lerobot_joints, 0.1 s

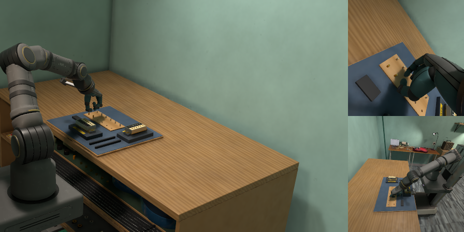R joints -84 39 -57 96 27 29 14, 483 309 46, -1 -1 -100, 99 17 -1, 1, tips 15 29 90, 15 50 92, 6 36 62. Torso joints 457. Base. Camera -619 -1243 843, 65 66 -38, 73 -67 10
{"j1.pos": -84.1, "j2.pos": 39.1, "j3.pos": -57.4, "j4.pos": 95.8, "j5.pos": 26.5, "j6.pos": 29.4, "j7.pos": 13.6, "grip.pos": 2, "thumb_x.pos": 14.5, "thumb_y.pos": 29.0, "thumb_z.pos": 90.4, "index_x.pos": 15.2, "index_y.pos": 49.9, "index_z.pos": 91.8, "middle_x.pos": 5.6, "middle_y.pos": 36.0, "middle_z.pos": 62.2, "t1.pos": 457.3, "forward.pos": 0.0, "left.pos": 0.0, "turn_left.pos": 0.0}

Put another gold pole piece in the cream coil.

{"j1.pos": -80.3, "j2.pos": 43.1, "j3.pos": -53.5, "j4.pos": 92.8, "j5.pos": 28.7, "j6.pos": 27.2, "j7.pos": 13.6, "grip.pos": 1, "thumb_x.pos": 14.6, "thumb_y.pos": 29.1, "thumb_z.pos": 90.4, "index_x.pos": 15.1, "index_y.pos": 49.8, "index_z.pos": 91.7, "middle_x.pos": 5.6, "middle_y.pos": 36.1, "middle_z.pos": 62.7, "t1.pos": 457.3, "forward.pos": 0.0, "left.pos": -0.1, "turn_left.pos": 0.0}
